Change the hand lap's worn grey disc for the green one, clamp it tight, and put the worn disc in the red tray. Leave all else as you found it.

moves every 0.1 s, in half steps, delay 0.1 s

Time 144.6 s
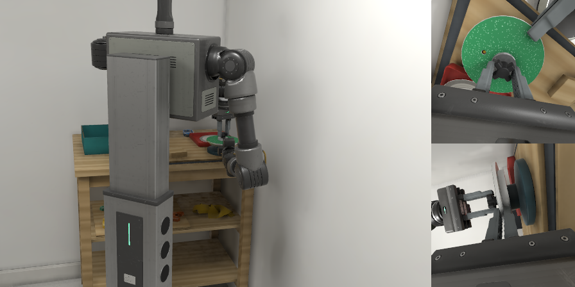C515 R517645772489500599500600500006e537634642 L515639788500600500410500457032e463539769

hold
hold
hold
L498500501500498500520
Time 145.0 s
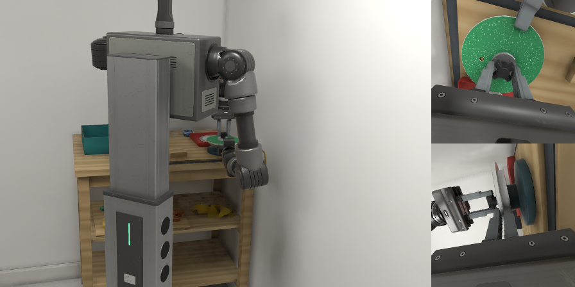C515 R517645772489500599500600500006e537634641 L515639788500600500404500472032e463539769

hold
hold
hold
hold
L502500499
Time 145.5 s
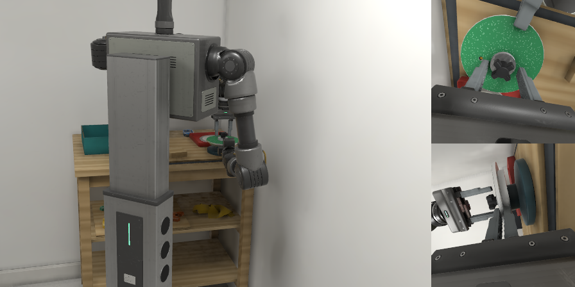C515 R517645772489500599500600500006e537634642 L514639789500600500404500471052e463539769

L502500499500476500500
L501500497500436500500
L500500500500400500500
L498500501500382500500
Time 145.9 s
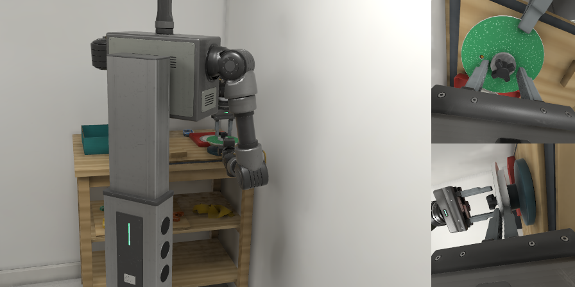C515 R517645772489500599500600500006e537634642 L515639788500600500415500448052e462541769

L498500501500380500500
L500500500500380500500
L500500500500380500500
L500500500500382500500
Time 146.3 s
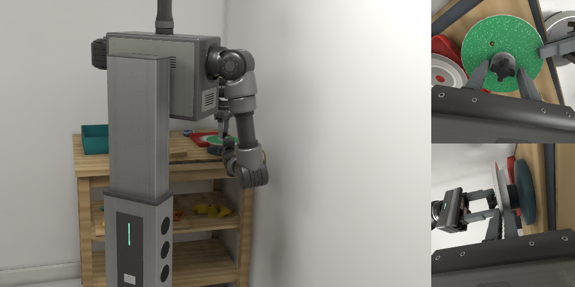C515 R517645772489500599500600500006e537634642 L515639788500600500477500403052e461546770

L499500498500382500500
L500500500500382500500e500512500
L500502500500382500500
L500500500500382500500e500502500
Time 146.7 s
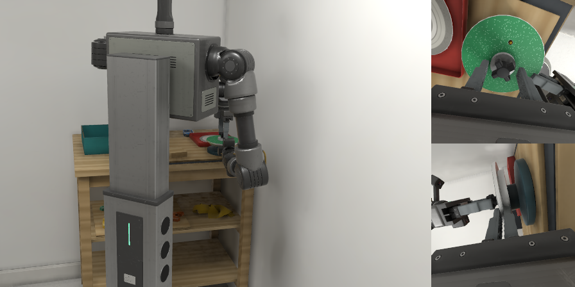C515 R517645772489500599500600500006e537634641 L515639788500600500552500415052e461550770

L499500498500380500500e503496501
L500498500500382500500e503490501
L500500500500382500500e500496500
L500500500500380500500e500500500
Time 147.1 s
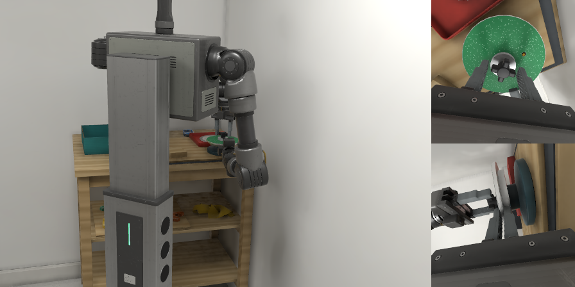C515 R517645772489500599500600500006e537634642 L515639788500600500597500476052e461549770

L500500500500380500500e503502501
L500500500498380501500e504500499
L500500500500380500500e504500501
L500500500500380500500e498500501
